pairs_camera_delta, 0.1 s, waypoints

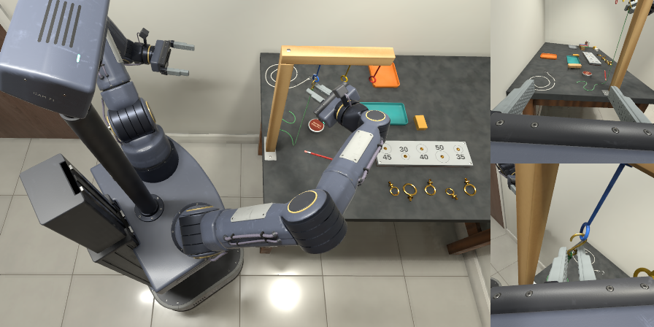R 192 -206 933, -48 -56 67, 70 -71 -9, 13. L -201 -367 1179, 99 12 4, -9 88 -46, 110. Base. Camera 1103, 2 -44 -90

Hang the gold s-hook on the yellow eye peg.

R: position x=-1 y=+0 z=+0 rotation rx=-1.2 ry=-0.9 rz=+1.5 grip=-13 | L: position x=-1 y=+0 z=+0 rotation rx=+0.1 ry=+0.0 rz=+0.0 | base forward=+0 left=+0 turn_left=+0.0
